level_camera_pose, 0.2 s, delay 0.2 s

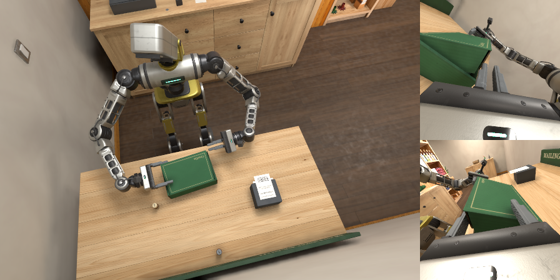R -240 1008 313, 94 13 31, 30 8 -95, 89. L -39 1004 438, -95 -3 -33, -27 -51 82, 13. Base. Camera 1132, -4 90 43, 100 4 0
R440752328594513531530508405089 L490751360405497467473449582013 B500500500

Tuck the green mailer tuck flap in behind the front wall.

R440753327594514531530508405087 L490751359
